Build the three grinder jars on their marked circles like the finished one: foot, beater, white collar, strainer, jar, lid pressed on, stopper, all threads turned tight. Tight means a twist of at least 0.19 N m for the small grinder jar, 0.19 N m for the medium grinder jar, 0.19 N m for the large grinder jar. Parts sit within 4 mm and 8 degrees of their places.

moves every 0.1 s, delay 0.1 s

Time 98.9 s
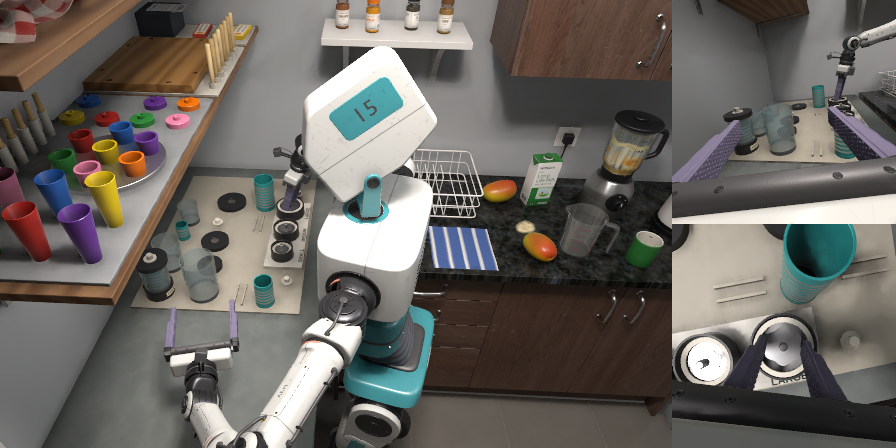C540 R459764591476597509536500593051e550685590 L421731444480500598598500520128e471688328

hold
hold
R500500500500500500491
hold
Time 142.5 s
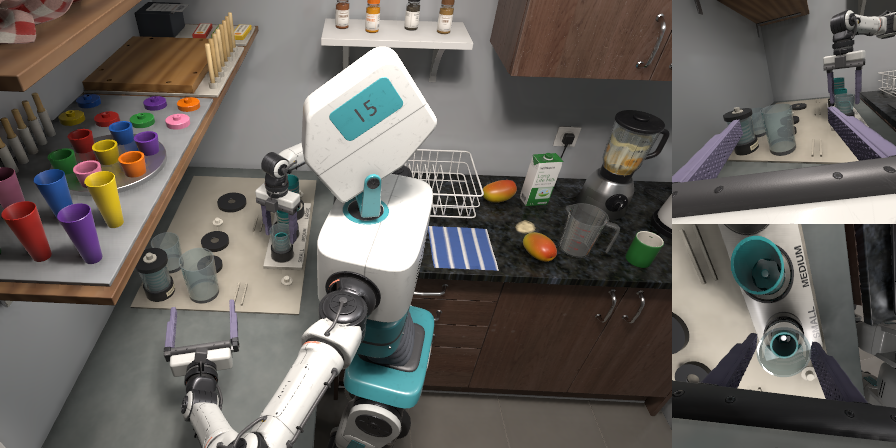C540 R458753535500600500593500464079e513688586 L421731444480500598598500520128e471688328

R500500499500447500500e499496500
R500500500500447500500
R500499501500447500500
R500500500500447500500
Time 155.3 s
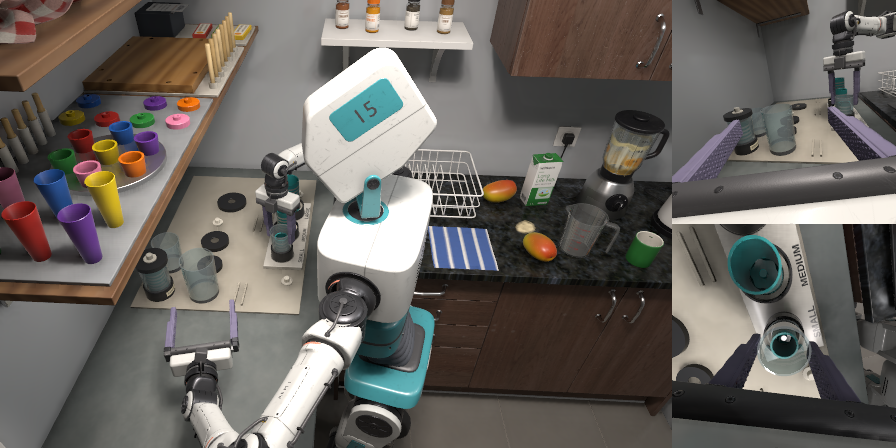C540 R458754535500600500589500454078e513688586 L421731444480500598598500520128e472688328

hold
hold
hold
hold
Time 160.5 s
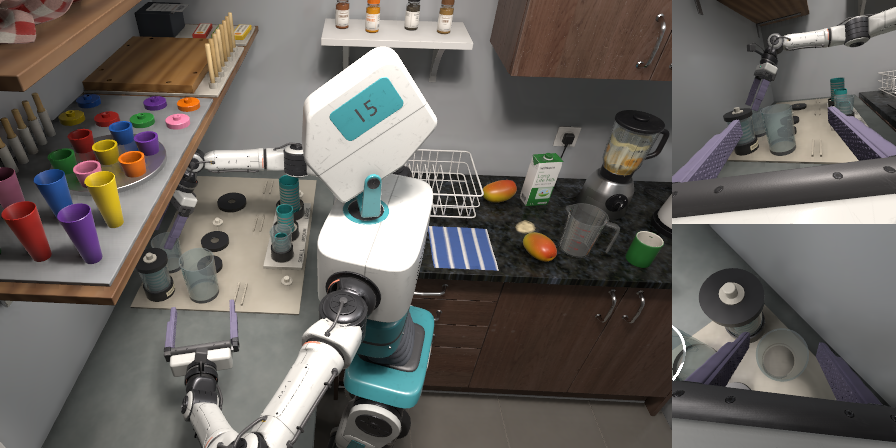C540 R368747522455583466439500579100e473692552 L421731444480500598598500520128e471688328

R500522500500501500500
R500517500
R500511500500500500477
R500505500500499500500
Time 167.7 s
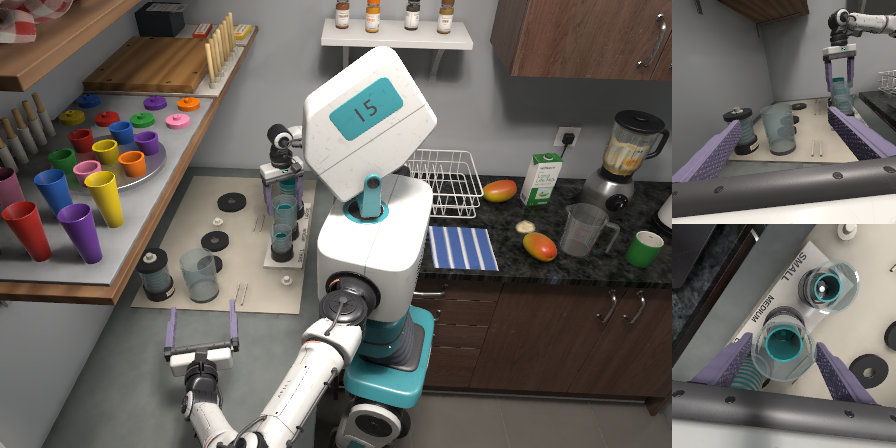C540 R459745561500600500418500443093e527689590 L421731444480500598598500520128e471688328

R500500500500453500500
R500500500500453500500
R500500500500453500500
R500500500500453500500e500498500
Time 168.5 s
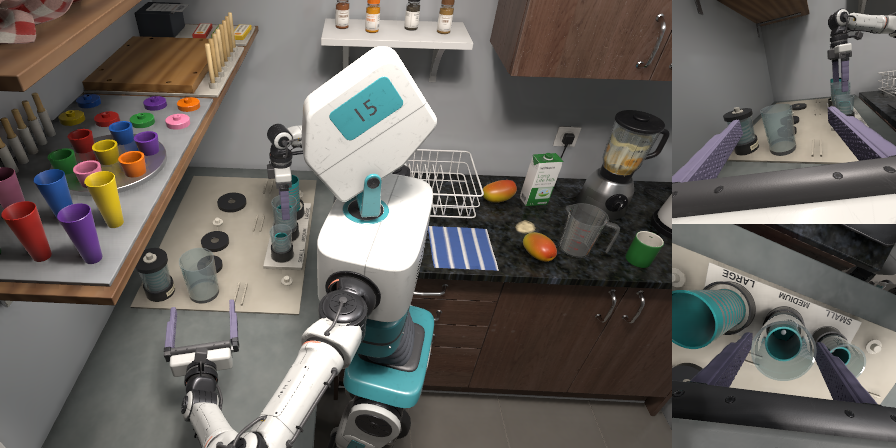C540 R459745561500600500518500402093e528689590 L421731444480500598598500520128e471688328

R500500500500501500484
hold
hold
hold
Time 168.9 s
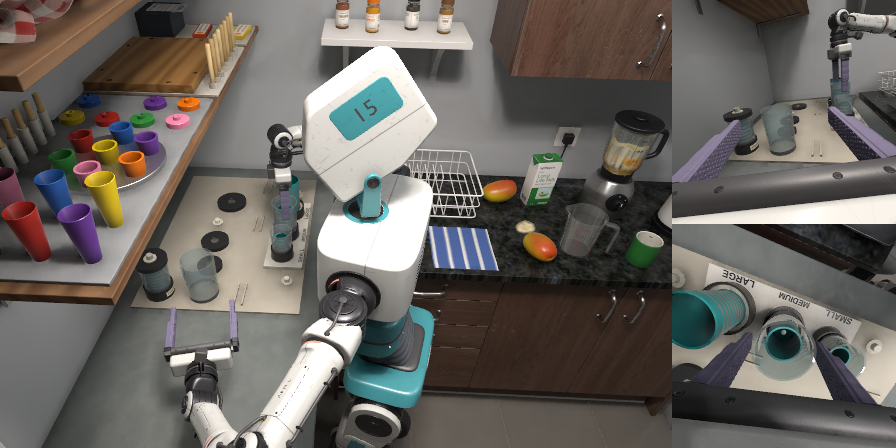C540 R459745561500600500518500402093e528689590 L421731444480500598598500520128e471688328

hold
hold
R501500500500512500500
R501501500500534500494
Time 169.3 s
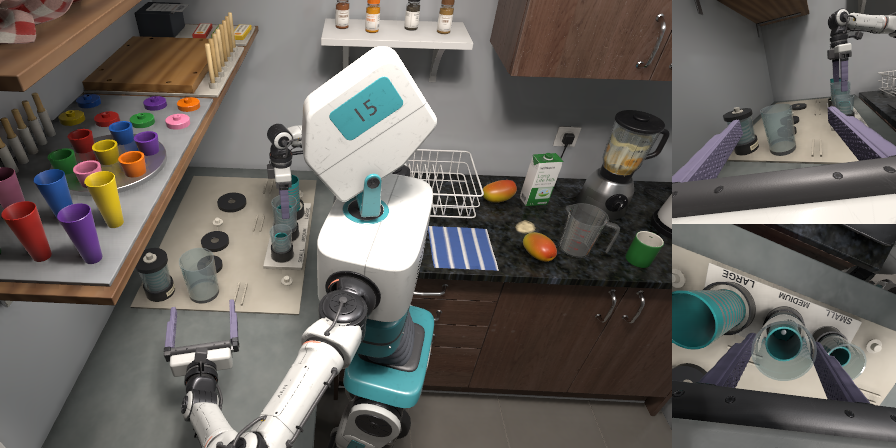C540 R459745561500600500515500401082e528689590 L421731444480500598598500520128e471688328

R500501500500548500500
R500501500500552500500
R500501500500553500500
R500501500500553500500e499496500
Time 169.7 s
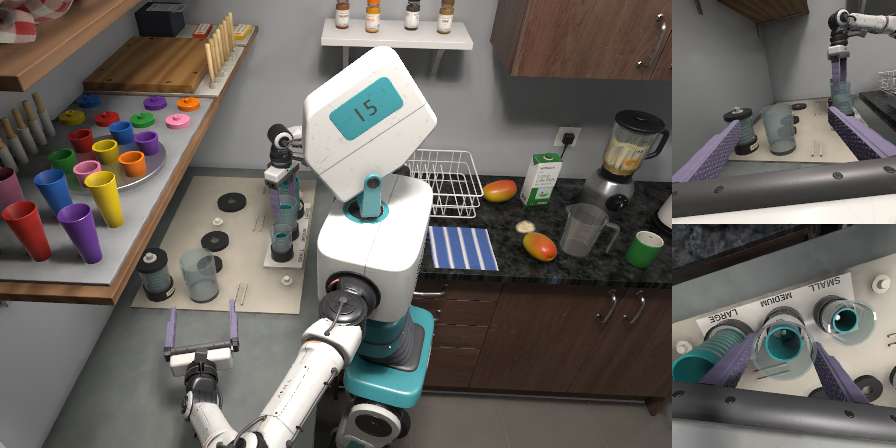C540 R459745561500600500446500416082e528689590 L421731444480500598598500520128e471688328

R500501500500553500500
R500501500500553500500
R500501500500553500500
R500501500500553500500
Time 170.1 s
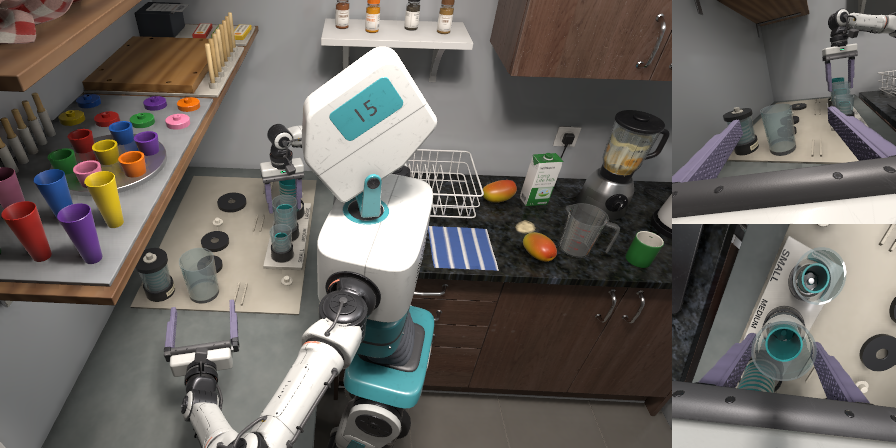C540 R459745561500600500402500482082e528689590 L421731444480500598598500520128e471688328

R500501500500553500500
R500501500500553500500
R500501500500553500500
R500501500500553500500
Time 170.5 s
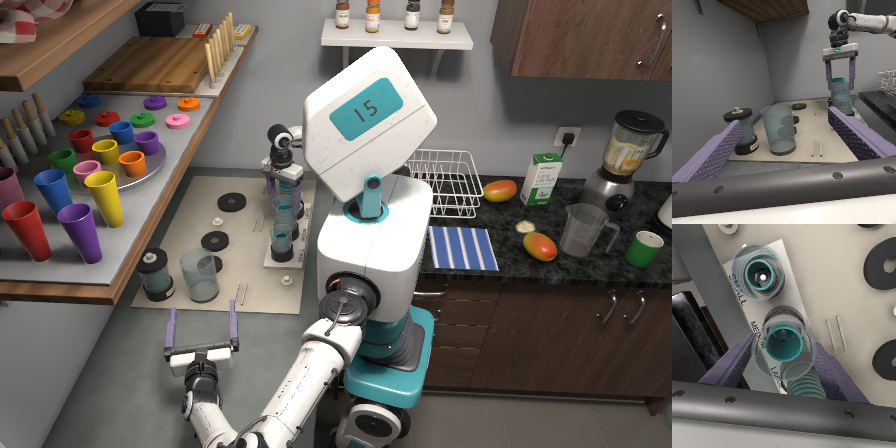C540 R459745561500600500420500559082e528689590 L421731444480500598598500520128e471688328

R500501500500553500500e499496500
R499501500500553500500
R499501500500553500500
R500501500500553500500
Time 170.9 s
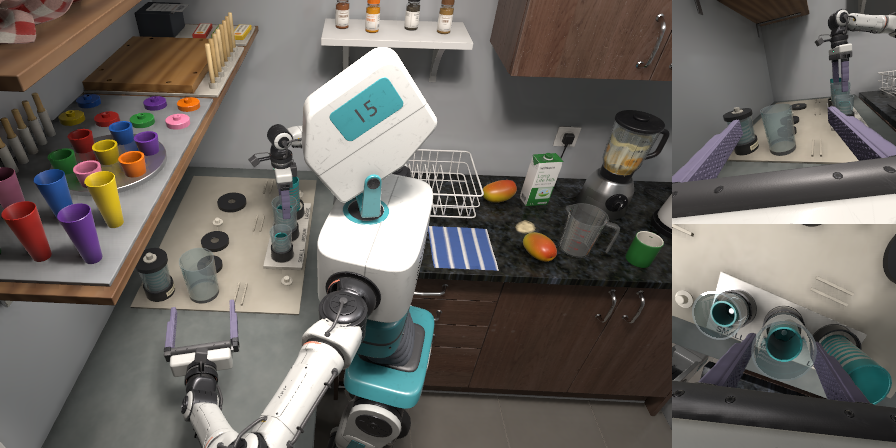C540 R459745561500600500488500599082e528689590 L421731444480500598598500520128e471688328

R500501501500553500500
R500501501500554500500
R500501501500554500500
R500501501500553500500
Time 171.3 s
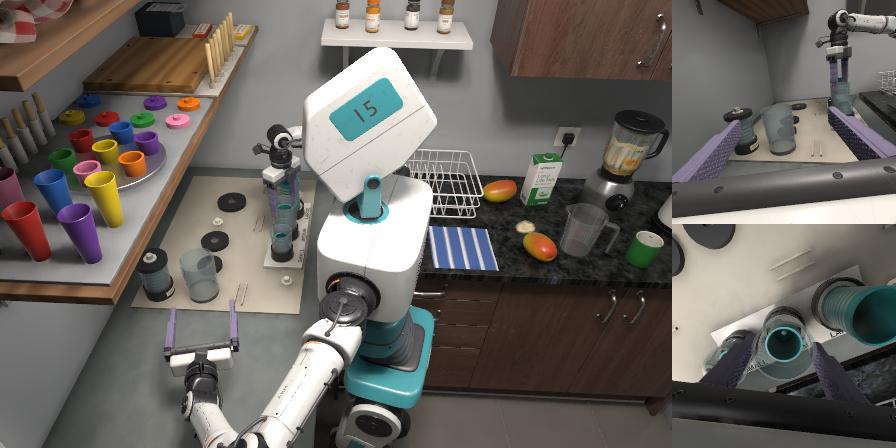C540 R459745561500600500565500576082e527689590 L421731444480500598598500520128e471688328

R500501501501553500500
R500501501501553500500
R501501501500553500500e501498500
R501501501500553500500
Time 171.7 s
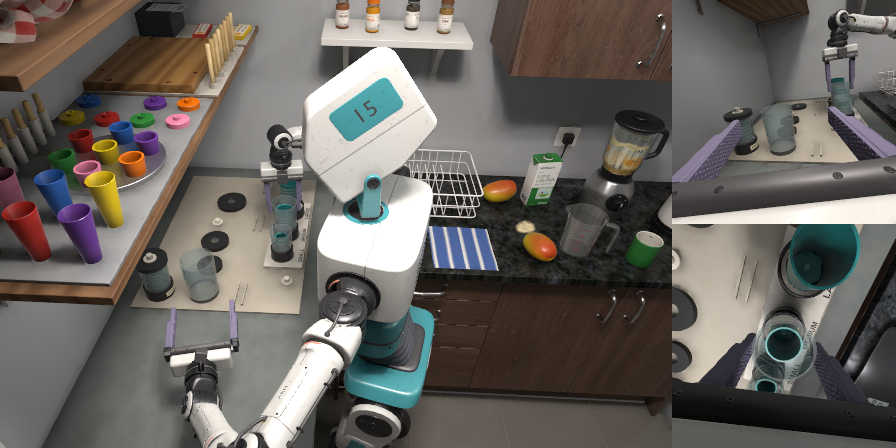C540 R459745561500600500600500505082e527690590 L421731444480500598598500520128e471688328

R500501500500553500500
R500501500500553500500
R500501500500541500500
R500501501500519500500
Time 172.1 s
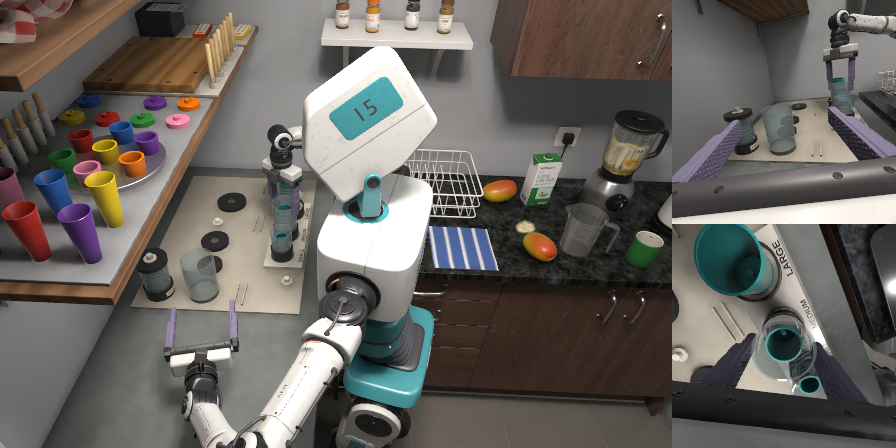C540 R459745561500600500574500433082e528690590 L421731444480500598598500520128e471688328

hold
hold
R500501500500500500511
hold
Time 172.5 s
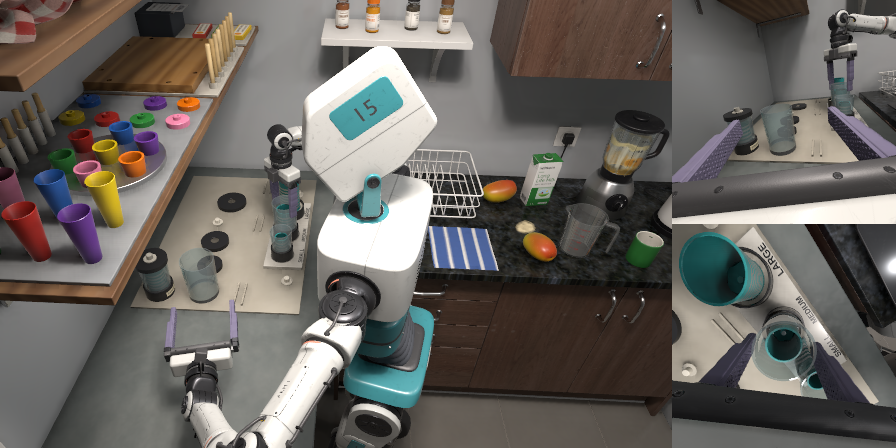C540 R459745561500600500567500426082e528690590 L421731444480500598598500520128e471688328

hold
hold
R500500500500496500500
R500499500500477500500
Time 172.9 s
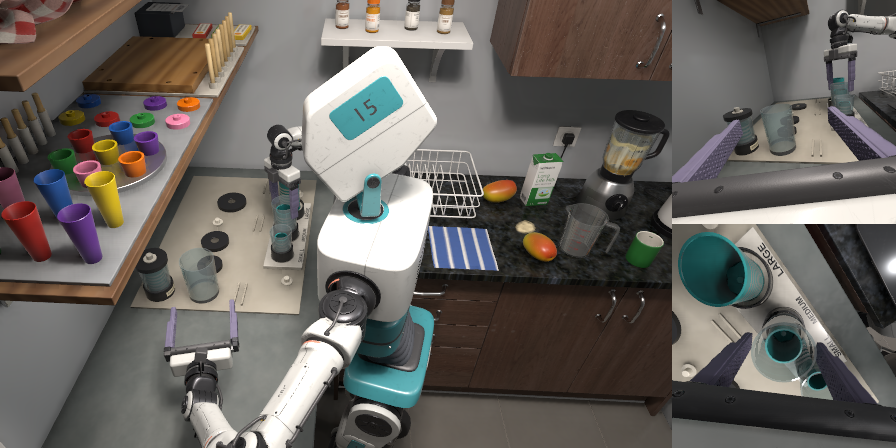C540 R459746561500600500568500426093e528690590 L421731444480500598598500520128e471688328

R500499500500457500500e499497500
R500500500500449500500
R500500500500448501500
R500500500500447500500
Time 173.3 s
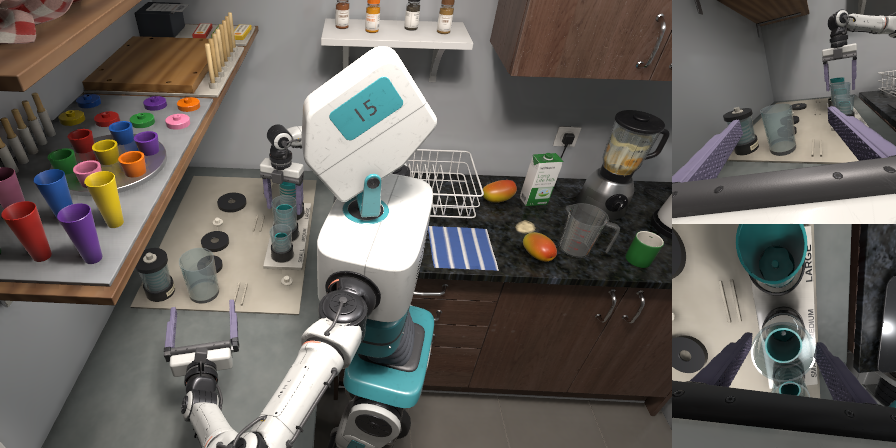C540 R459746561500600500598500481093e527689590 L421731444480500598598500520128e471688328

R500500500501447500500
R500500500500447500500
R500500500500447500500
R500499500500447500500e502496501
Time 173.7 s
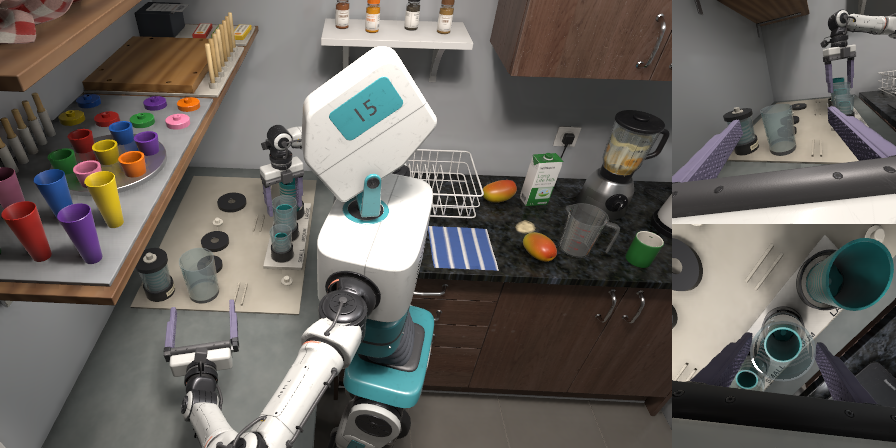C540 R459746561501600500581499559093e527690590 L421731444480500598598500520128e471688328

R500500500500447500500
R500500500500447500500
R500500500500447500500
R499500500500447500500
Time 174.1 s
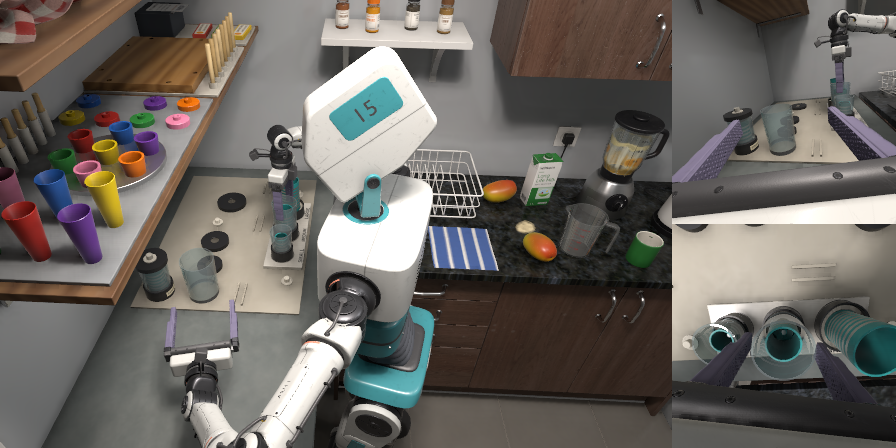C540 R459746561500600500512500599093e528689590 L421731444480500598598500520128e471688328

R500500500500447500500
R500500500500447500500
R500500500500447500500
R500500500500447500500
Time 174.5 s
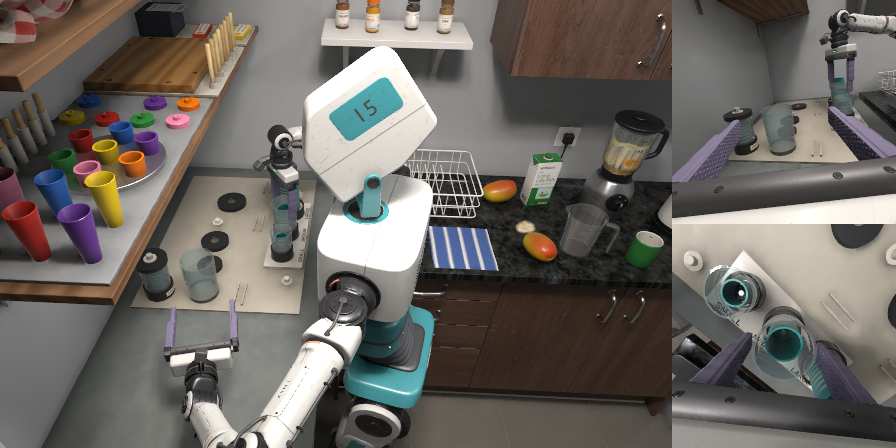C540 R459745561500600500436499577093e528690590 L421731444480500598598500520128e471688328

R500500500500447500500e500498500
R500500500500447500500
R500499500500447500500
R500500500500447499500
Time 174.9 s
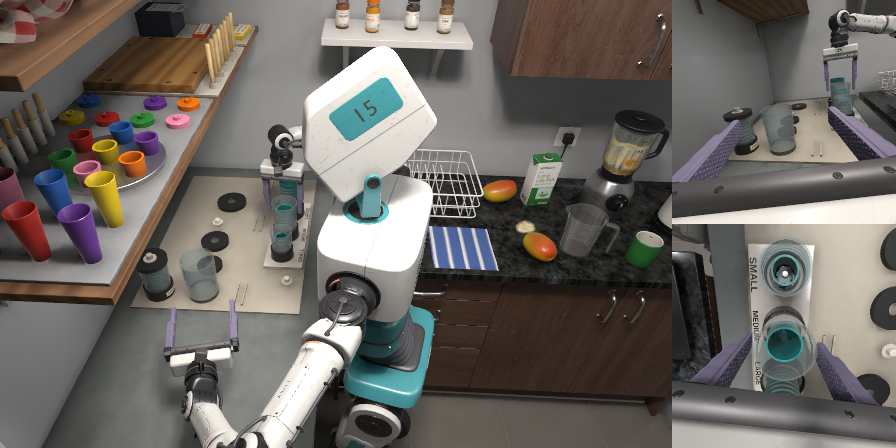C540 R459745561499600500400499506093e528689590 L421731444480500598598500520128e471688328

R500500500500447499500
R500500500500447500500e500498500
R500500500500447500500
R500500500500447500500
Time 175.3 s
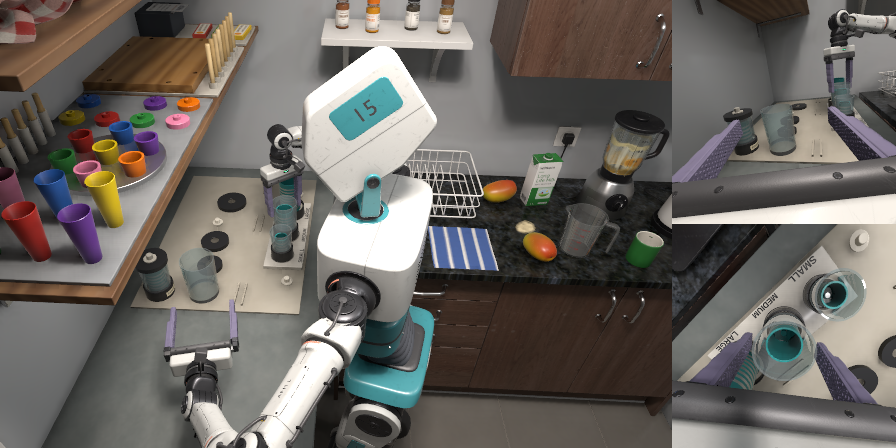C540 R459745561500600500428500431093e528689590 L421730444480500598598500520128e471688328

R500500500500447500500
R500500500500447500500
R500500500500451500500
R500500500500470500500
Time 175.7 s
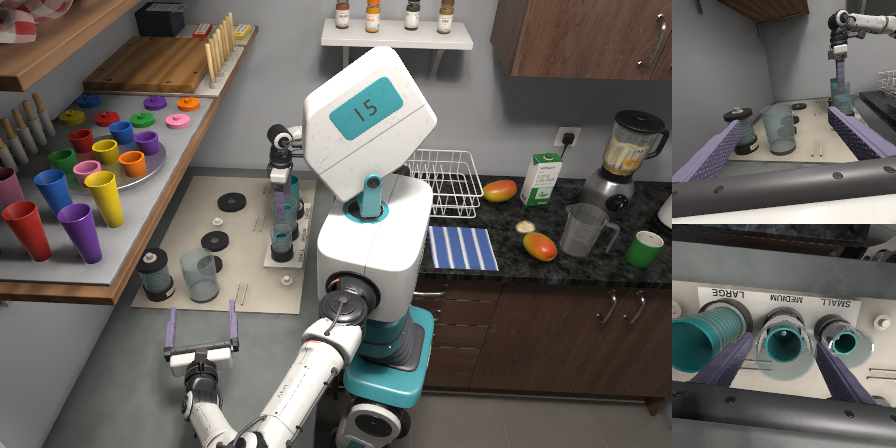C540 R459745561500600499500499400093e528690590 L421731444480500598598500520128e471688328

R500500500500490500500
hold
R500500500500500500483
hold
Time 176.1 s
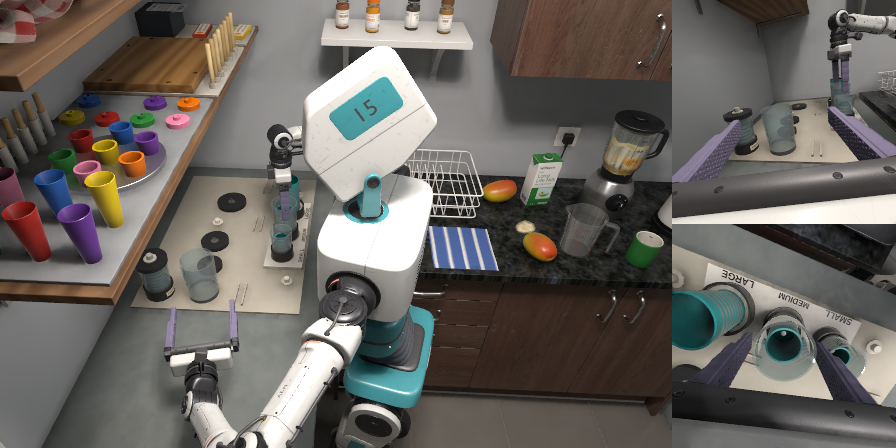C540 R459745561500600499518499402093e527690590 L421731444480500598598500520128e471688328

hold
hold
hold
hold
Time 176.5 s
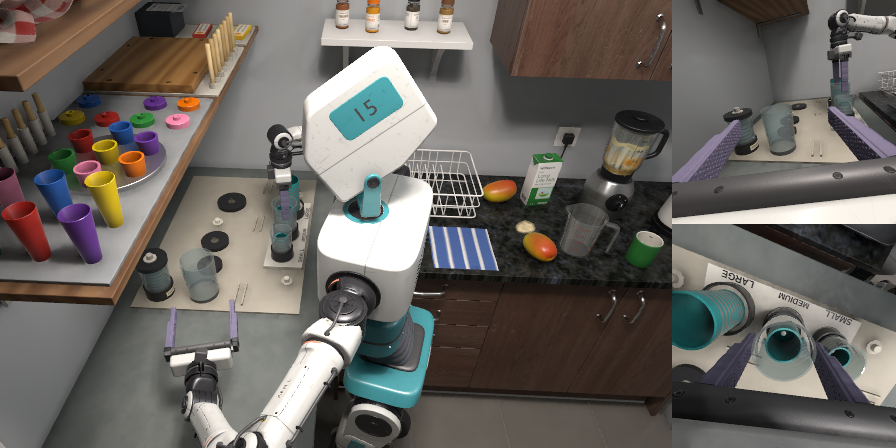C540 R459745561500600499518499402083e527690590 L421731444480500598598500520128e471688328

R500500500500504500500
R500500500500523500504e502496501
R500500500500543500500
R500500501501551500500
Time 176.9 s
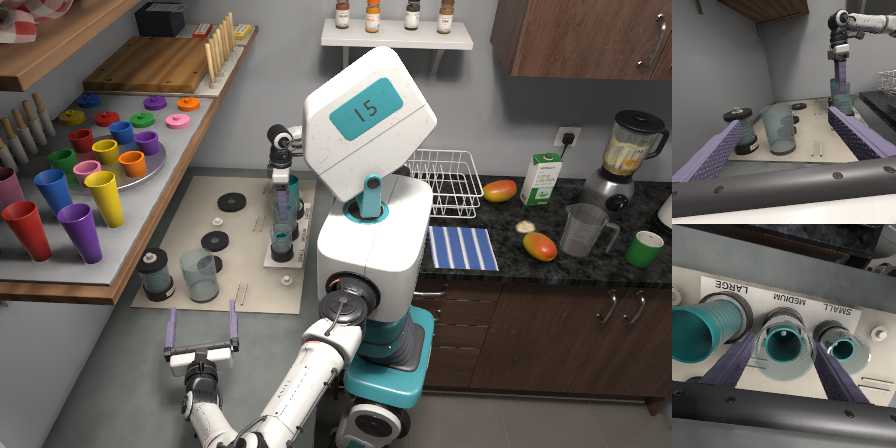C540 R459745561500600499493499400083e528689590 L421731444480500598598500520128e471688328

R500500501501553500500
R500500501500553500500
R500500501500553500500
R500500501501553500500
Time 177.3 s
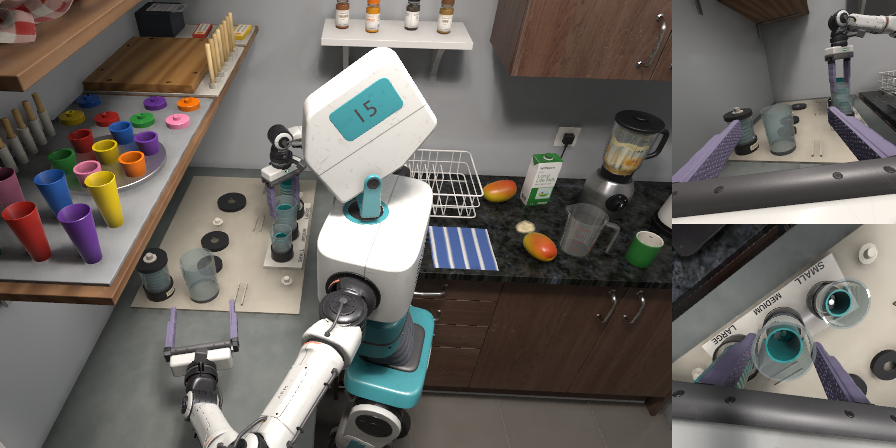C540 R459745561500600499423499436083e528689590 L421731444480500598598500520128e471688328

R500500501501553500500
R501500501500553500500e500496500
R501500501500553500500
R501500500500553499500
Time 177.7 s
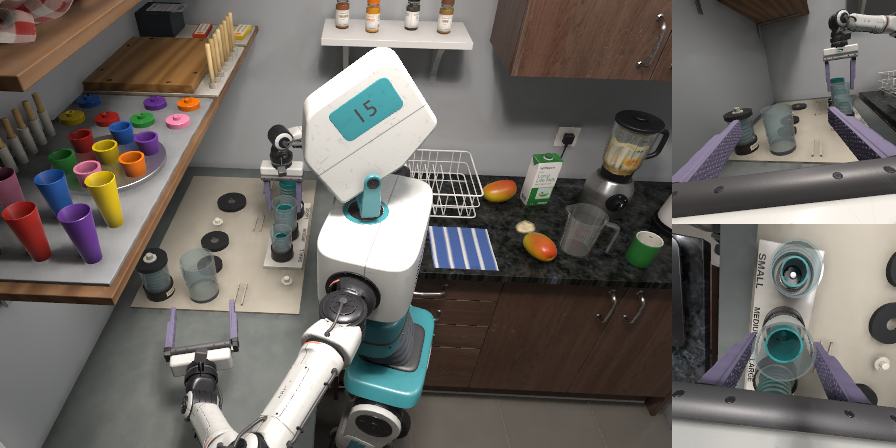C540 R459745561499600500401499513083e528689590 L421731444480500598598500520128e471688328

R500500500500553499500
R500500500500553500500
R500500500500553500500
R500500500500553500500
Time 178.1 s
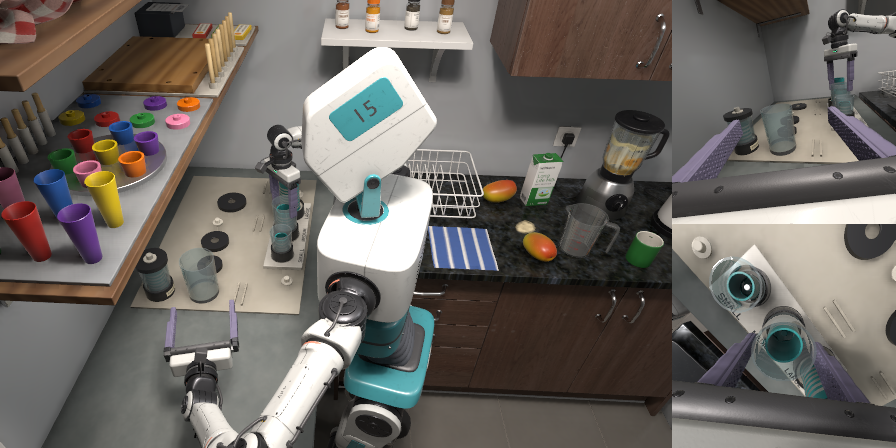C540 R459746561500600500441500581083e528689590 L421731444480500598598500520128e471688328

R500500500500553500500
R500500500500553501500
R500500500500553501500e501498500
R500500500500553500500
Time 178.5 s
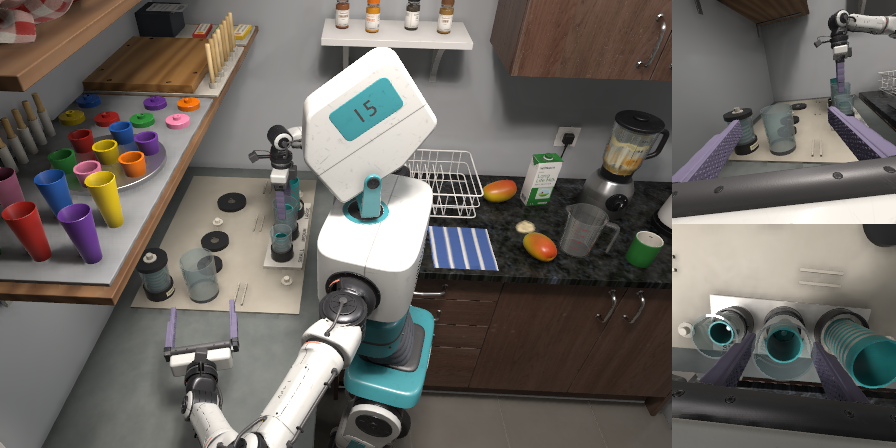C540 R459746561500600500519500598083e528690590 L421731444480500598598500520128e471688328

R500500500500553500500
R500500500500553500500
R500500500500553500500
R500500500500553500500e500498500
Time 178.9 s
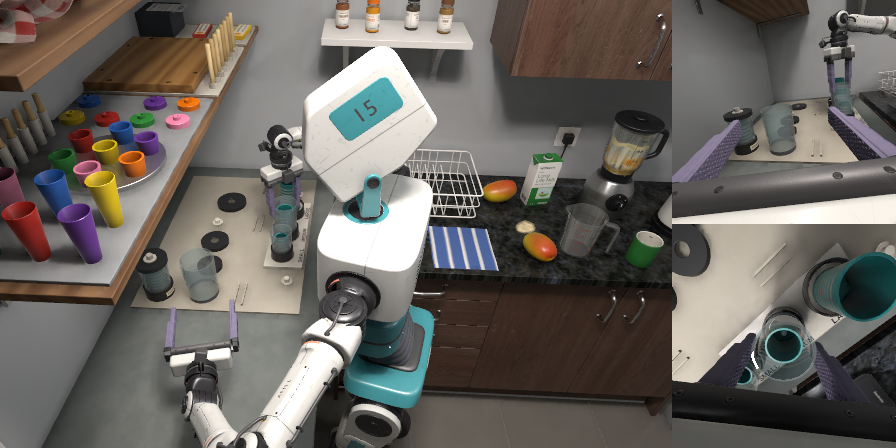C540 R459746561500600500584500554083e528690590 L421731444480500598598500520128e471688328

R500500500501553500500
R500500500501553500500
R500500500500553500500
R500500500500553500500
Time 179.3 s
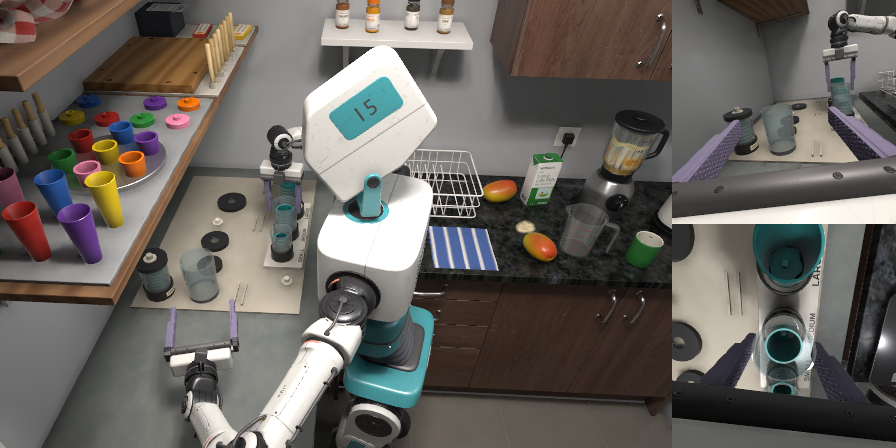C540 R459746561500600500597500475083e527690590 L421731444480500598598500520128e471688328

R500500500500550500500
R500500500500531500500
hold
hold
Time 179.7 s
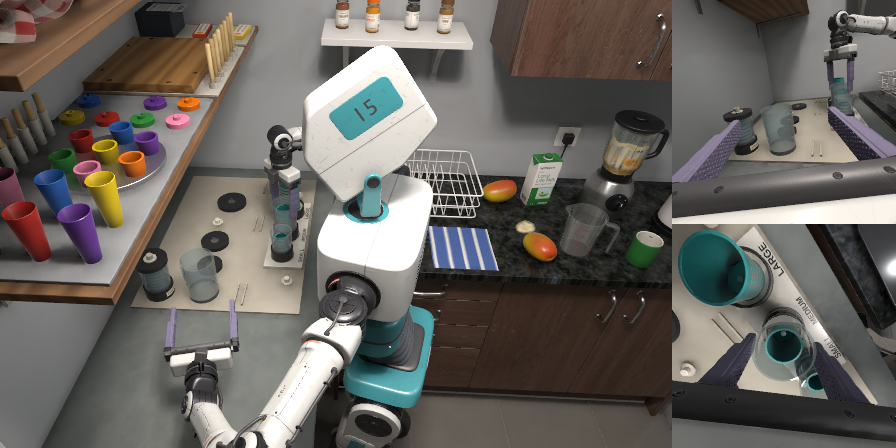C540 R459746561500600500567499426083e528690590 L421731444480500598598500520128e471688328

hold
hold
hold
hold
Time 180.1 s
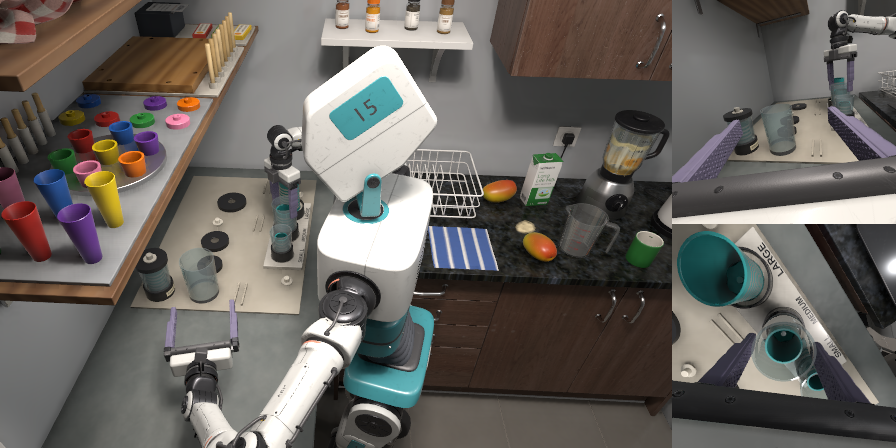C540 R459746561500600500567499426083e528690590 L421731444480500598598500520128e471688328

hold
R500500499500500500510
hold
hold
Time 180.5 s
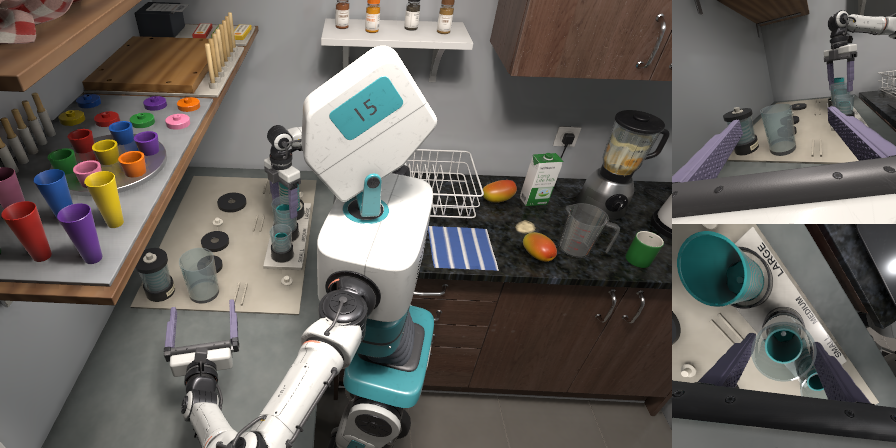C540 R459746561500600500567500426083e528690590 L421731444480500598598500520128e471688328

hold
hold
hold
R500500500500489500500
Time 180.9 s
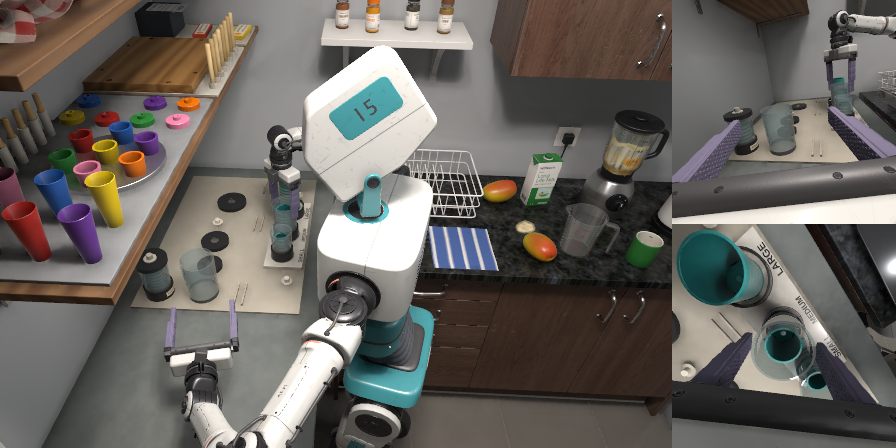C540 R459746560500600500567500426093e527690590 L421731444480500598598500520128e471688328

R500500500500470500500e499497500
R500500500500457500500
R500499501500453500500
R500500501500452500500
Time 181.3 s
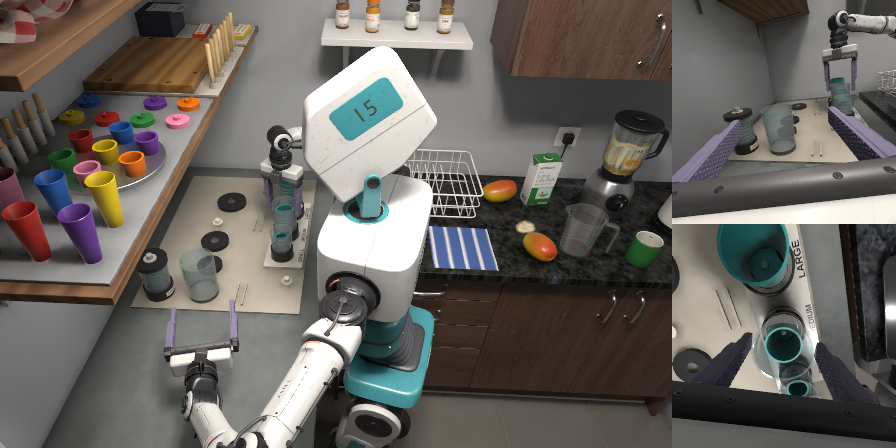C540 R459746560500600500594499466093e527690590 L421731444480500598598500520128e471688328

R500500500500452501500
R500500500500452501500
R500500500500452500500
R499500500500452500500e499497500
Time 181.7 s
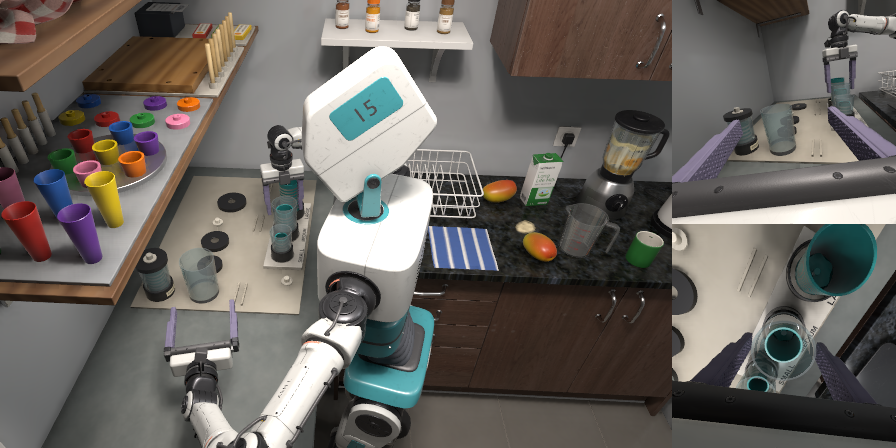C540 R459746561500600500592500539093e528690590 L421731444480500598598500520128e471688328

R499500500500452500500
R500499500500463500500
R500500500500483500500
hold
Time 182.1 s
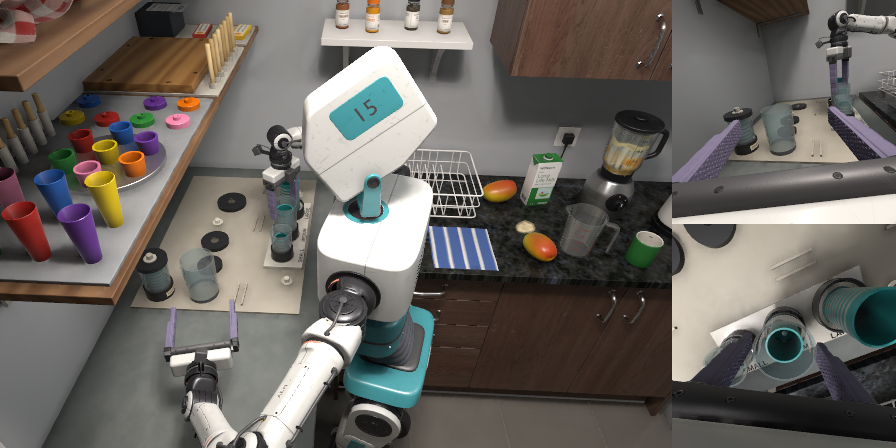C540 R459746560500600500554500584093e527689590 L421731444480500598598500520128e471688328

R500500500500500500500
R500500500500500500483
hold
hold
